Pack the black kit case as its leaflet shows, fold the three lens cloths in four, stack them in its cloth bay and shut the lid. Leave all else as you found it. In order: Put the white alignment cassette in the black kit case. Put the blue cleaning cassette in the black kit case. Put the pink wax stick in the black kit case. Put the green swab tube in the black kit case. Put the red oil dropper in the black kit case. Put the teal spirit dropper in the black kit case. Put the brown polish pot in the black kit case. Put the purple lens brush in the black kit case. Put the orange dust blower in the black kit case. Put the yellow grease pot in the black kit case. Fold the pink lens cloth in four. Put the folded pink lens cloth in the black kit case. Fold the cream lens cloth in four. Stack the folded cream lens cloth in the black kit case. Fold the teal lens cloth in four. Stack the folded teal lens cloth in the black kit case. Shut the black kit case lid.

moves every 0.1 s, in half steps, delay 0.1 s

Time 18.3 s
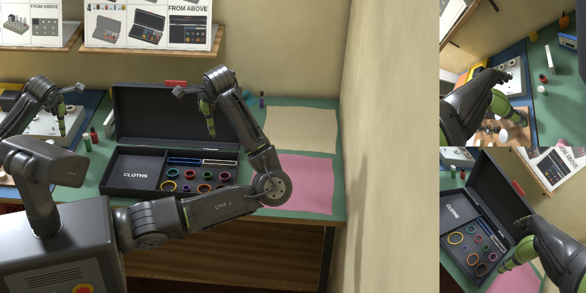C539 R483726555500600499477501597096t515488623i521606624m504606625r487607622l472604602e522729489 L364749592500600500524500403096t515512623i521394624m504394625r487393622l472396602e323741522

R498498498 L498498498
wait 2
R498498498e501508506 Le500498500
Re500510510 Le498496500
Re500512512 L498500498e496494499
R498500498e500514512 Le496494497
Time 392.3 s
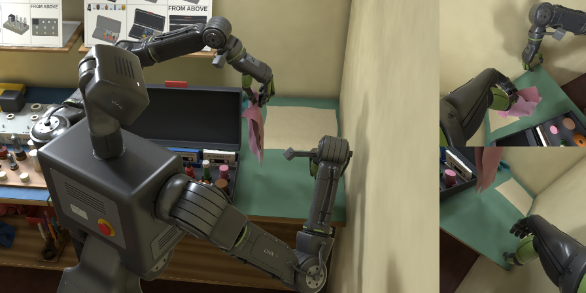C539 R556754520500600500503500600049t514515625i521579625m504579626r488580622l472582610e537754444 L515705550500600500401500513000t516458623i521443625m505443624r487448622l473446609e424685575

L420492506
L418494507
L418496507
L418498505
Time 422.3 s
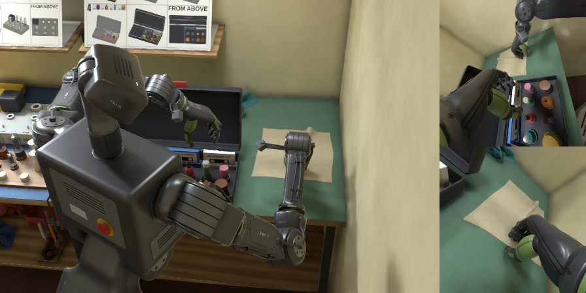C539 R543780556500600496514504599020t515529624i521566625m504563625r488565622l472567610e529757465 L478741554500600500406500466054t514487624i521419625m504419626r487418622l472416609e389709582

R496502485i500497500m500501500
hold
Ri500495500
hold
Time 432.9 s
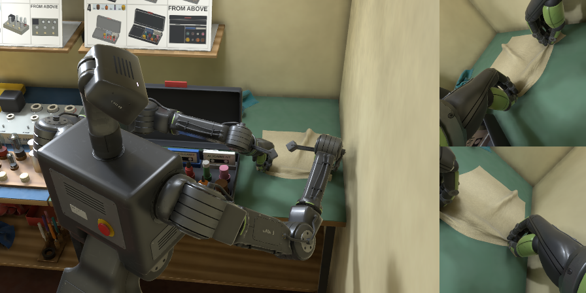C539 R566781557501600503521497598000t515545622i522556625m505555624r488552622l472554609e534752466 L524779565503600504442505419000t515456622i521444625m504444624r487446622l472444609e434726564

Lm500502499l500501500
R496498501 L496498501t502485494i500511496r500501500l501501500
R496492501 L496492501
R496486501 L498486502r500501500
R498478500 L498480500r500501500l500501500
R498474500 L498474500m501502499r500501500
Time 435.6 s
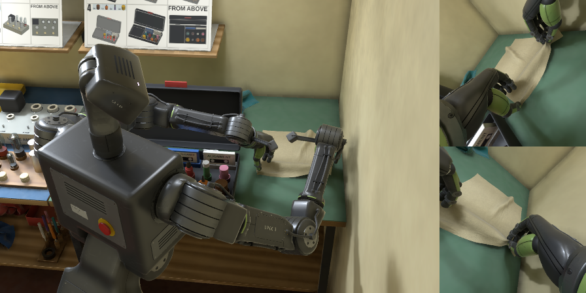C539 R566773558501600502521497598000t515545622i522556625m505555624r488552622l472554609e536749467 L523772564502600503442503419034t515477624i521429625m504429625r487429622l472427609e433723566

L496512497r500494500
L496516497
L498516498
L498514500
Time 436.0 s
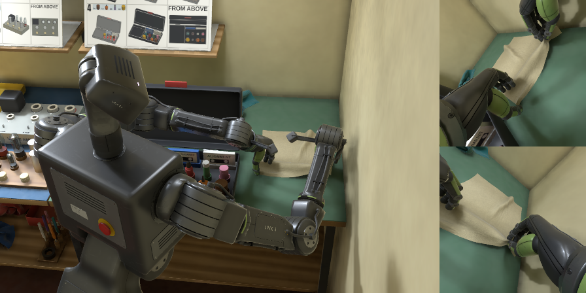C539 R566773558501600502521497598000t515545622i522556625m505555624r488552622l472554609e536749467 L523775563502600503442503419049t515485624i521421625m504421625r487420622l472419609e433725565

L498512500
L496508499
hold
L496500499
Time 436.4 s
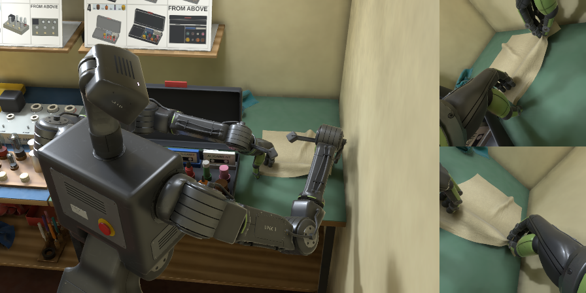C539 R566773558501600502521497598000t515545622i522556625m505555624r488552622l472554609e536749467 L523778563502600503442503419049t515485624i521421625m504421625r487420622l472419609e433727564

hold
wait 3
L498498500
L498502500
L498504500
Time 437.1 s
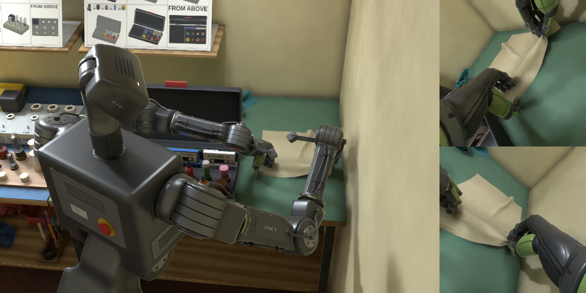C539 R566773558501600502521497598000t515545622i522556625m505555624r488552622l472554609e536749467 L523779563502600503442503419049t515485624i521421625m504421625r487420622l472419609e433727564

L498504500
hold
hold
Lt501500500
L496504499500500500500
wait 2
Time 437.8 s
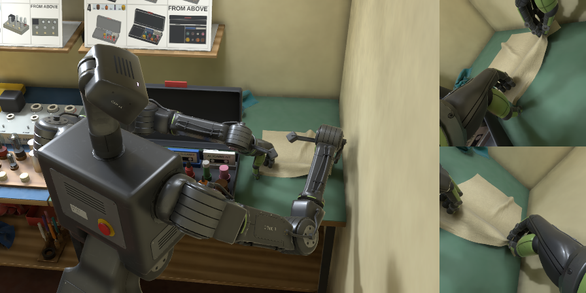C539 R566773558501600502521497598000t515545622i522556625m505555624r488552622l472554609e536749467 L523779563501600502442502419050t514486624i521421625m504421625r487420622l472419609e433727564

hold
Lt501498500i500501500r500506500l500505500
L498502500500500500500t501493500i500503500m500501500
L500502502t501490500i500505500m500502500
Lt501488499i499505500m500503500
L499502504t501490499m500503500r500502500l500502500
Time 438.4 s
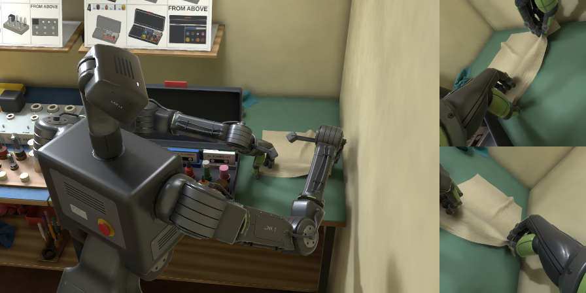C539 R566773558501600503521497598000t515545622i522556625m505555624r488552622l472554609e536749467 L523779563501600501442502419047t514484624i521423625m504421625r487425622l472423609e434727564

L499502506t501489498i500504499m500504499r500503500l500503500
Lt501493499m500504499r500504500l500504500
L499500504t500504501i500499500m500502500r500499500l501499500
L499500504t500504501m500498501r500502500l501502500
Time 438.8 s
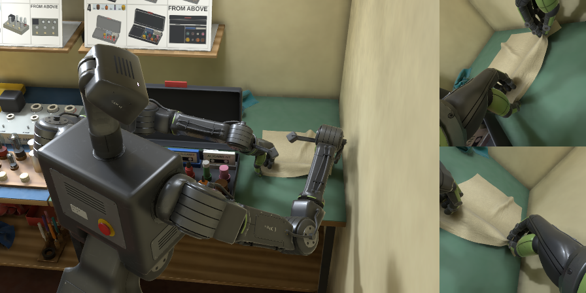C539 R566773558501600502521497598000t515545622i522556625m505555624r488552622l472554609e536749467 L523779564501600502442502419031t515474623i521429624m504426624r487428622l472426609e434727564

Lt500499500i500500501m500499500
L498502502502500498500t500493499i500504500m500501500l500503500
L498502502t500491498i500505499
L499502504t500493499i500503499r500501500
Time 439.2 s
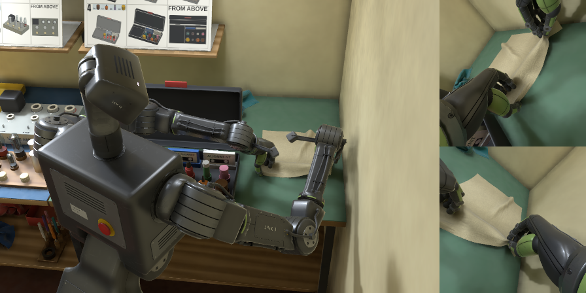C539 R566773558501600503521497598000t515545622i522556625m505555624r488552622l472554609e536749467 L524779564502600502442503419034t515476624i521428625m504426625r487430622l473428609e434727564

Lt500492499i500504500m500503500r500502500l500502500
L499502504
L499502504t501493499i500503500r500502500
L499502504t501493499i500503500m500503500r500503500l500503500
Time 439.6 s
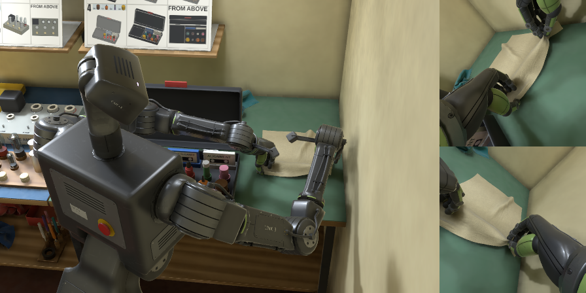C539 R566773558501600502521497598000t515545622i522556625m505555624r488552622l472554609e536749467 L524779565502600502442503419023t515469623i521433625m504429625r487432622l473430609e434727564

L499500504i500503499m500503500
L497500504t500496499r500503500l500503500
L498502502i500502500m500502500r500503500l500503500
L498502502t500497499i500502500
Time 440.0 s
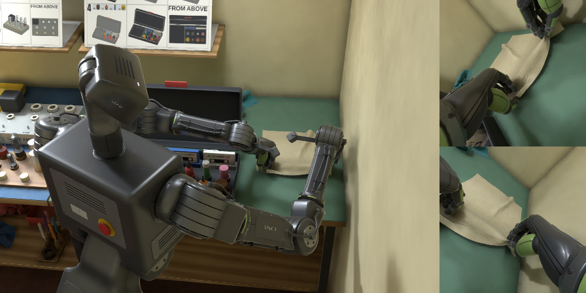C539 R566773558501600502521497598000t515545622i522556625m505555624r488552622l472554609e536749467 L525779566502600503442503419013t516463622i521437624m504432624r487435622l473433609e434727564

L498500502502500498500t500498500m500501500
L498502502t500498500m500501500r500501500l500501500
L498502502500500500500i500501500m500501500r500501500l500501500
L498500502t500498500i500501500m500501500r500502500l500502500
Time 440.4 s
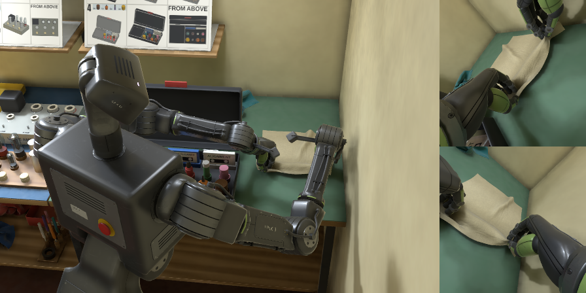C539 R566773558501600503521497598000t515545622i522556625m505555624r488552622l472554609e536749467 L525779566503600504442505419009t516460622i521439624m504434624r487437622l472435609e434727564

Lm500501500
Li500501500m500501500
Lt500494498i500503499m500502500r500501500l500501500
Lt500492497i500505499m500503500
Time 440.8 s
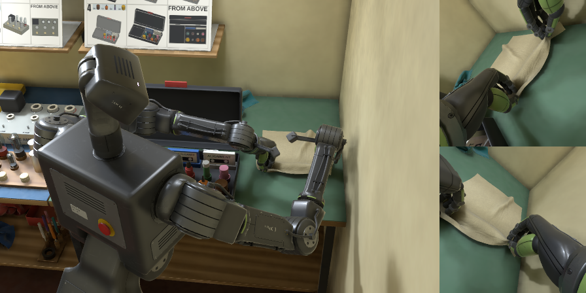C539 R566773558501600502521497598000t515545622i522556625m505555624r488552622l472554609e536749467 L525779566503600503442504419007t516460622i521440624m504435624r487439622l472437609e434727564

Lt501489496i500507498m500504499r500501500l500501500
Lr500501500l500501500
L498500502t501493497i499504499m500504499r500502500l500502500
Li499505499
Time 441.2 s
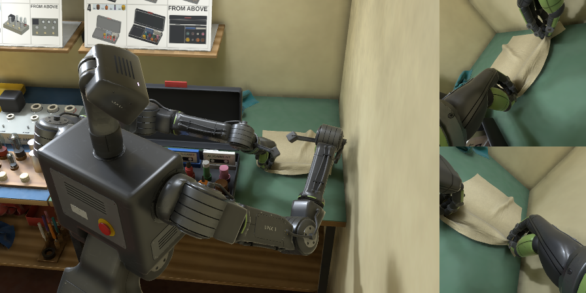C539 R566773558501600503521497598000t515545622i522556625m505555624r488552622l472554609e536749467 L525779566503600504442504419000t517452619i521444623m504439623r487441622l472439609e434727564

Lm500502500
Lt501494497r500501500l500501500
Li500506498m500502500r500501500l500501500
L497500504t501493497
Lr500501500l500501500
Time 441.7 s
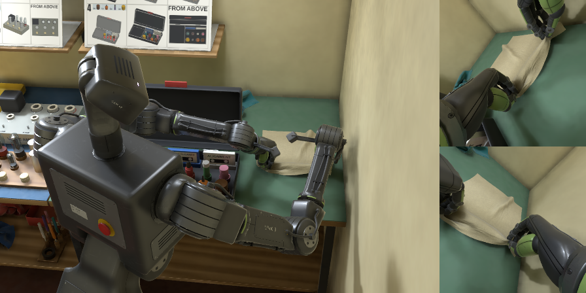C539 R566773558501600502521497598000t515545622i522556625m505555624r488552622l472554609e536749467 L525779567503600503442504419000t516453619i521444624m504442623r487442622l472440609e434727563

L500500502r500501500l500501500
Lt502492497i500506498
L498500502r500501500
L498500502m500501500l500501500
Li499506498
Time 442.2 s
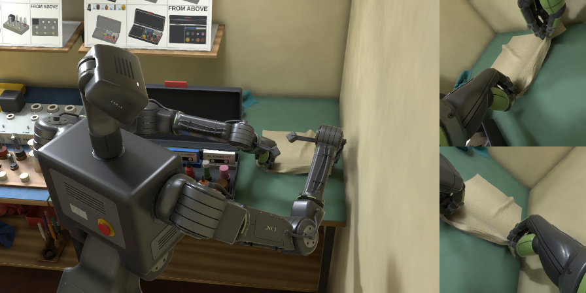C539 R566773558501600503521497598000t515545622i522556625m505555624r488552622l472554609e536749467 L526779567503600503442504419000t515452620i521445624m504443623r487444622l472442609e435727563

hold
Lr500501500
L498496502t502491497
L498490502i500507498
L496486499m500501500l500501500
L494482497t502492497m500502500r500501500
L494480497i499509497
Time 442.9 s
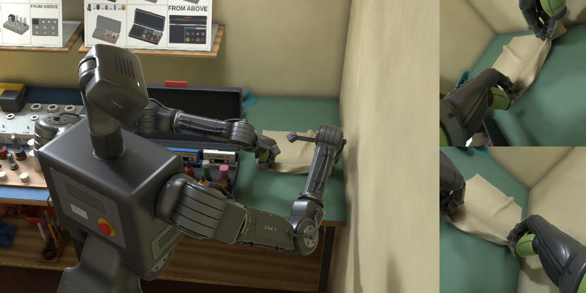C539 R566773558501600502521497598000t515545622i522556625m505555624r488552622l472554609e536749467 L525778567502600504442504419000t515450620i521443625m504443623r487445622l472442609e434726564

L496478497l500501500
L496476497t502492496i499510496m500502499r500501500
L496478497t500510505i500501501m500499502r500503500l500503500
Lt500507505i500503501m500502502r500506500l500506500
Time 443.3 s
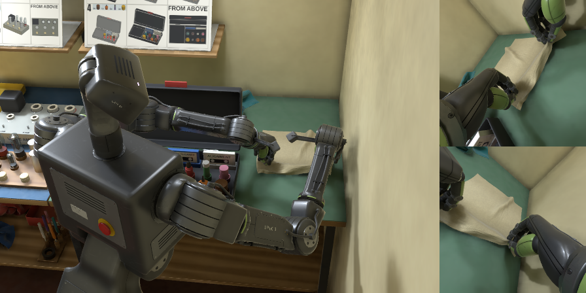C539 R566773558501600503521497598000t515545622i522556625m505555624r488552622l472554609e536749467 L525774566502600503442504419000t515450620i521444625m504444624r487446622l472444609e434725565

L496496499t500505503i499504500r500503500l501503500
L496498499t500500501i499506500m500505500
Lt501496498i499504499m500501499
Lt501492497i500505498m500501499
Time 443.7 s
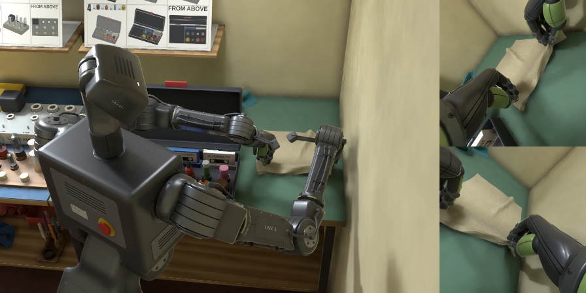C539 R566773558501600502521497598000t515545622i522556625m505555624r488552622l472554609e536749467 L525773566502600504442504419000t515458625i521446626m504446626r487450622l473448609e434724565

L498498502t501495498i500501499r500498500l500498500
Lt501503499i500497499m500497500r500494500l499495500
L499498504498500500500t501510501i500491501m500493501r500489500l500493500
L499498508498500502500t500509501i500495500m500495501r500493500
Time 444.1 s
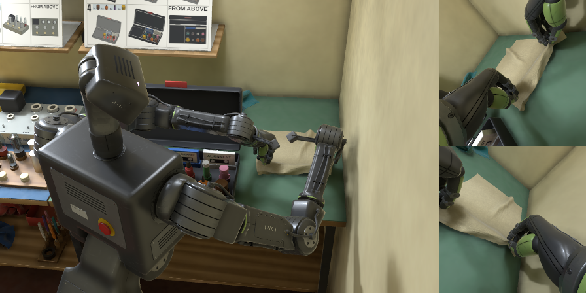C539 R566773558501600502521497598000t515545622i522556625m505555624r488552622l472554609e536749467 L525773567502600503442504419000t515457624i521446626m504446625r487448622l473446609e434724565

L500498510498500502500t500514501i500489500m500489500r500492499l500492500
L501498508498500502500t500506500i500497499m500496500r500496500
L501498508t500512500i500489500m500489500r500491500l499488500
L501500508t500504500i500496500m500496500r500495500l500493500
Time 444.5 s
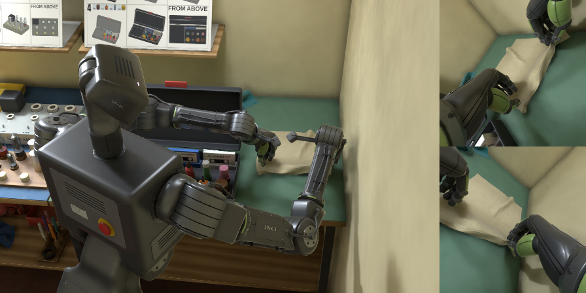C539 R566773558501600502521497598000t515545622i522556625m505555624r488552622l472554609e536749467 L525773568501600502442502419018t515470625i521436625m504436625r487438621l472437609e434724565

L499500508498500500500t500511500i500490500m500489500r500490500l501489500
L499502508t500504500i500497500m500497500r500495500l501496500
L499504508500500500500t500510500i500491500m500491500r500490500l500490500
L499506506t500504500i500496500m500497500r500495500l500496500
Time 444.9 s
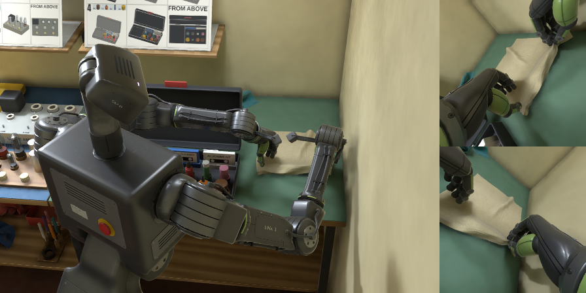C539 R566773558501600502521497598000t515545622i522556625m505555624r488552622l472554609e536749467 L526774570501600501442501419036t515479625i521428625m504427625r487428622l473425610e435724565

L497508504t500507500i500493500m500493500r500493500l500493500
L497510504
L498512502
L498512500
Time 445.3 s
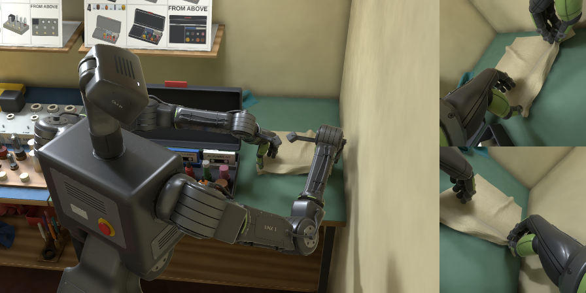C539 R566773558501600502521497598000t515545622i522556625m505555624r488552622l472554609e536749467 L526776572501600501442501419049t515485625i521421626m504421626r487421622l473418610e435725564

L498508500
L496504499
hold
hold
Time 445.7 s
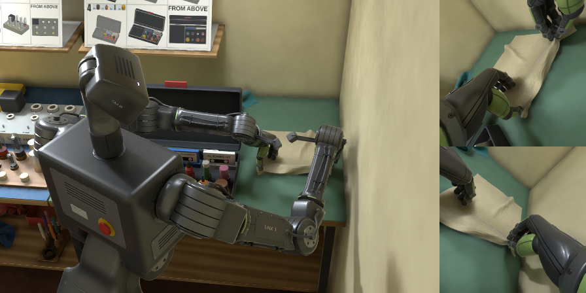C539 R566773558501600502521497598000t515545622i522556625m505555624r488552622l472554609e536749467 L526778572501600501442501419052t515487625i521420626m504420626r487420622l473417610e435726564

L498498500
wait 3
L498502500
L498506500
L496506499
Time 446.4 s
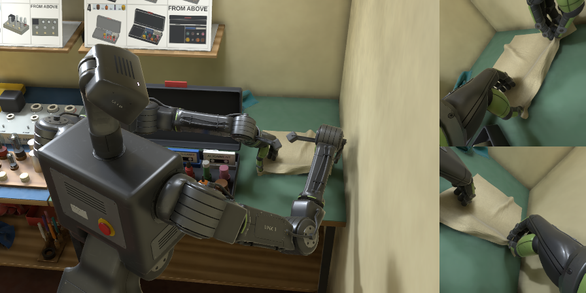C539 R566773558501600502521497598000t515545622i522556625m505555624r488552622l472554609e536749467 L526779572501600501442501419052t515487625i521420626m504420625r487420622l473417610e435726564

L496506497
hold
hold
Lt501500500
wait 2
L496504499t501497500i500501500m500501500r500506500l500506500
Lt501492500i500504500m500502500
L496504497t501488499i500506500m500503500
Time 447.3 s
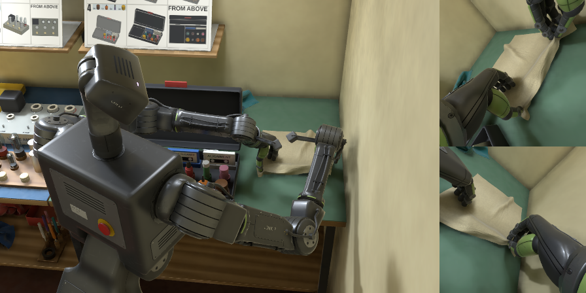C539 R566773558501600502521497598000t515545622i522556625m505555624r488552622l472554609e536749467 L526779572501600501442501419052t515487624i521420626m504420625r487421622l473419610e435726563

L494504497t501487498i500506499
Lt501487498i500506499m500504499r500502500l500502500
Li500506499m500505499r500503500l500503500
L494502497500500500500t500495500i500505500m500505500r500504500l500504500
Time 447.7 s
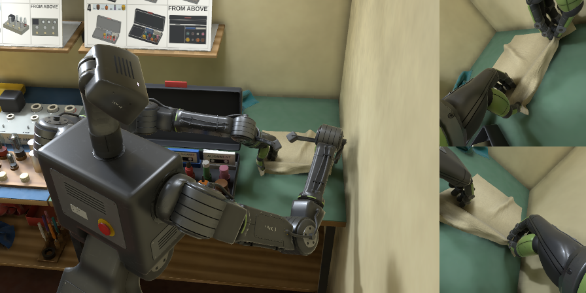C539 R566773558501600502521497598000t515545622i522556625m505555624r488552622l472554609e536749467 L526779572501600501442502419037t515475623i521425625m504421625r487426622l473424610e435727564

Lt500498500m500505500l500504500
L495504495t500497500i500505500m500504500r500503500
L495504495t500499500r500503500l500503500
Li500505499m500502500r500503500l500503500
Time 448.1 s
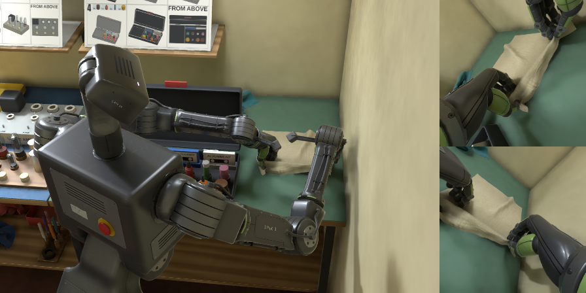C539 R566773558501600503521497598000t515545622i522556625m505555624r488552622l472554609e536749467 L526779571501600502442502419029t516471623i521426625m504427625r487430622l473428610e434727564

Lt500501500r500503500
L495504495500500500500t500498500i500507499m500502500
L493504495t500496499i500507499
Lt500496499i499507499m500502500l500501500
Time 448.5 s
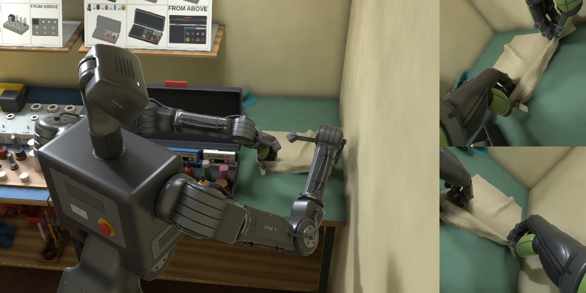C539 R566773558501600502521497598000t515545622i522556625m505555624r488552622l472554609e536749467 L526779571502600502442503419026t515470623i521428625m504429625r487433622l473431610e434727564

Lt501496499i499506499m500503500r500501500l500502500
L494504497
Lt500497500r500502500
Li500502500m500504500l500501500
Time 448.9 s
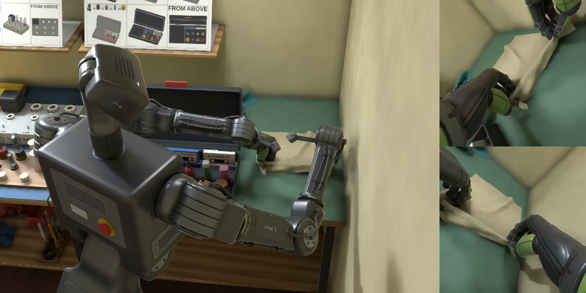C539 R566773558501600502521497598000t515545622i522556625m505555624r488552622l472554609e536749467 L526779571502600502442503419018t516466622i520435624m504430625r487434622l472433610e434727564

Lt500498500l500502500
L493506495t500498500i500502500m500505500r500502500
Ll500502500
Lt500498500i500502500m500506499r500502500
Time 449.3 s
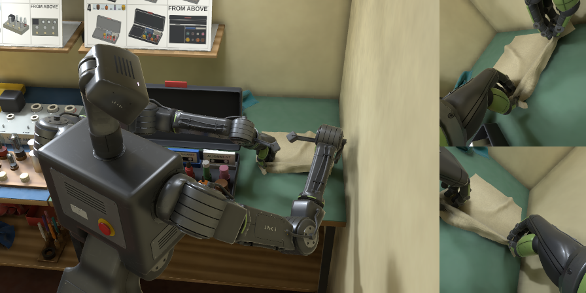C539 R566773558501600502521497598000t515545622i522556625m505555624r488552622l472554609e536749467 L526779571502600503442503419014t516463622i520437624m504430625r487437622l472434610e434727564

Ll500502500
L494506497t500498500m500507499r500501500
Li500502500r500501500
Lr500502500l500501500
Ll500502500
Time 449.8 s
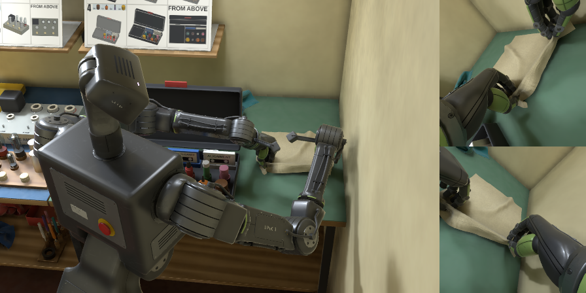C539 R566773558501600502521497598000t515545622i522556625m505555624r488552622l472554609e536749467 L526779571502600503442503419010t516461622i520440624m504432625r487439622l472437610e434727564

Lt500501500m500505499r500502500
L495504495t500498499i500502499m500506499
L495502495500500500500t500497499
L494502497t501492497i500505499m500506499
Lt501490496i500506499m500505499
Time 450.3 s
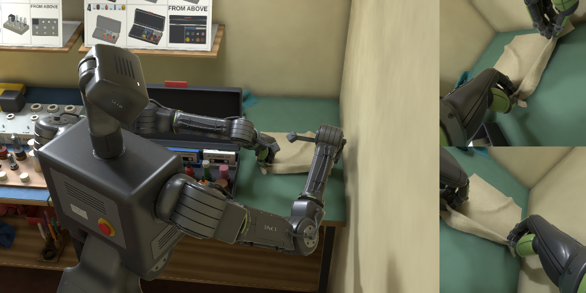C539 R566773558501600502521497598000t515545622i522556625m505555624r488552622l472554609e536749467 L525779570502600503441504419005t516459621i520441623m504437624r487441622l472439610e434727564

Lt501490496m500505499r500501500l500501500
L496502499500500500500i500506498r500502500l500502500
Li500507498m500502500
L496500499t501492497i500508498m500502500r500502500l500502500
hold
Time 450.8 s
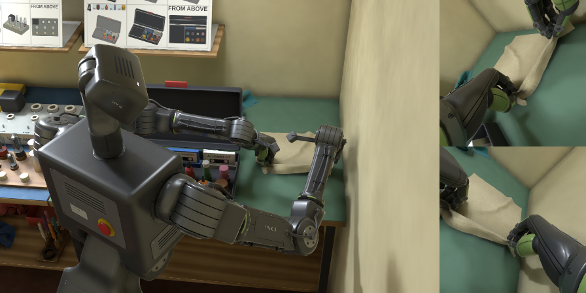C539 R566773558501600502521497598000t515545622i522556625m505555624r488552622l472554609e536749467 L525779571502600503441504419000t516455620i521442624m504442623r487443622l472441610e434727564

L498502500t501491497r500502500l500502500
Li499509497m500502500
L498500500500500500500t501490497
Lr500501500l500501500
Lt501490496i500510497m500502499r500502500l500502500
hold
Lt501489495i500511496m500503499
hold
L498500500
L498496500
L496490497i499511496l500501500
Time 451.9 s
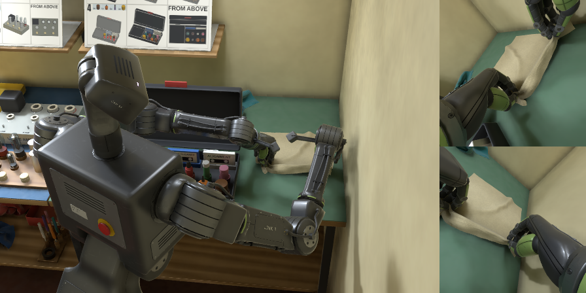C539 R566773558501600502521497598000t515545622i522556625m505555624r488552622l472554609e536749467 L525779571502600503442504419000t517455621i522442625m504445623r487447622l472444610e434727564

L496486497r500501500
L494482497
L492480497
L492478497
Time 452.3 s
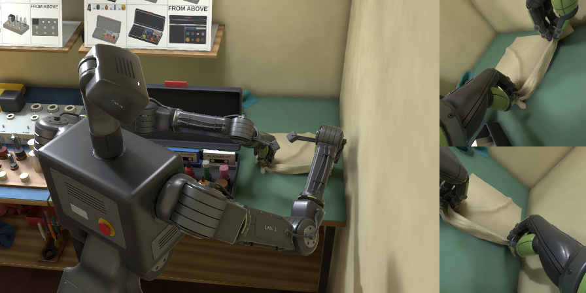C539 R566773558501600502521497598000t515545622i522556625m505555624r488552622l472554609e536749467 L525777570502600503442504419000t516454621i522442625m504445623r487447622l472445610e433726564

L493476495
L492480497
L494488499
hold
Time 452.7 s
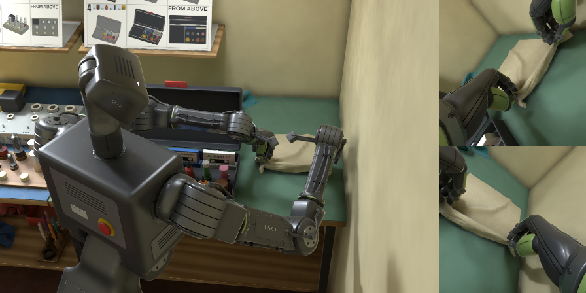C539 R566773558501600502521497598000t515545622i522556625m505555624r488552622l472554609e536749467 L524773570502600503442504419000t516454621i522442625m504445623r487447622l472445610e433725566

hold
hold
hold
R496492497 L496494497
R496488497 L497490495
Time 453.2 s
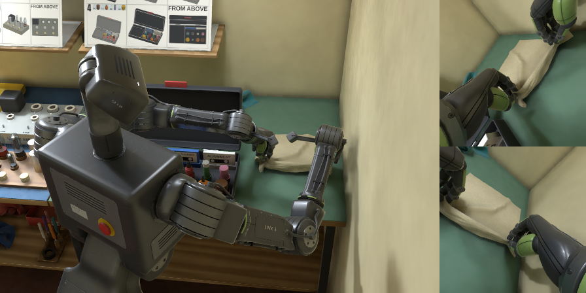C539 R566773558501600502521497598000t515545622i522556625m505555624r488552622l472554609e536749467 L524772570502600503442504419000t516454621i522442625m504445623r487447622l472445610e433725566

R496480497 L497482493
R497472495 L496476489
R497462493 L496468485
R497454491 L495462483
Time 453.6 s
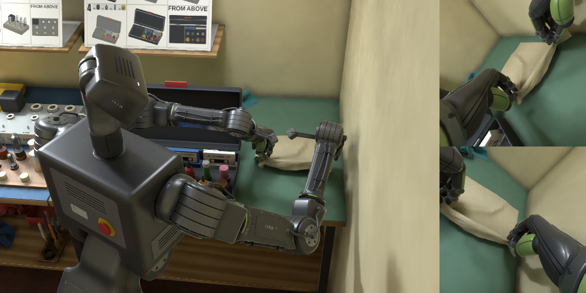C539 R566769558501600503521497598000t515545622i522556625m505555624r488552622l472554609e537748467 L524769568502600503442504419000t516454621i522442625m504445623r487447622l472445610e433724566

R496448489 L493456481
R496446487 L493454479e508476503
R495444483 L496452475e510476502
R495446481 L494454475e512478500
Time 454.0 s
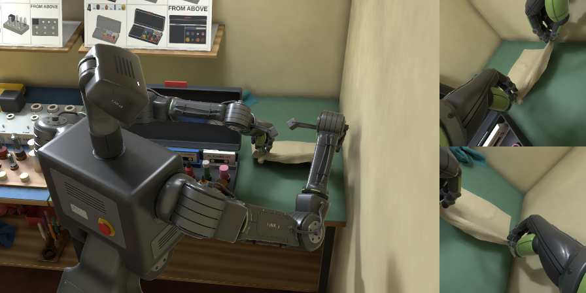C539 R566758555501600503521497598000t515545622i522556625m505555624r488552622l472554609e539745468 L523760564503600503442504419000t516454621i522442625m504445623r487447622l472445610e434720567

R493446479 L492454472
R494446477 L493454470
R494448475 L493456470
R494450473 L493456470
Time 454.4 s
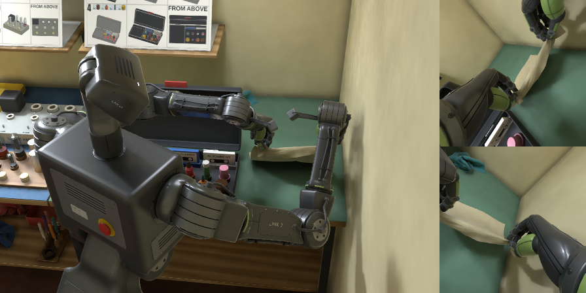C539 R565747551501600503521497598000t515545622i522556625m505555624r488552622l472554609e542742467 L522750558503600503442504419000t516454621i522442625m504445623r487447622l472445610e436716567

R494450473 L493456470
R492450472 L495456471
R492452472 L495460471e515474494
R495454471 L493464470e515462496
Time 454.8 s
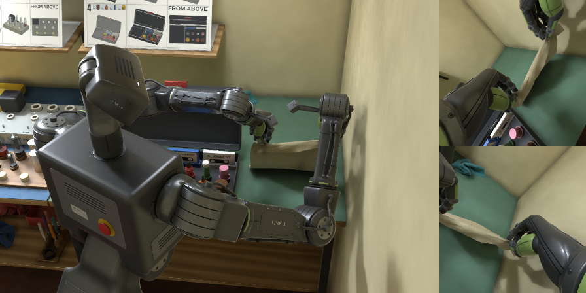C539 R564737545501600503522497598000t515545622i522556625m505555624r488552622l472554609e545739466 L521741552503600503442504419000t516454621i522442625m504445623r487447622l472445610e439712566

R495460471 L493466470e511460498
R493462470 L493468470e509458497
R493466470e515484484 L493472470e509454495
R493472470e522482475 L492476472e509454495
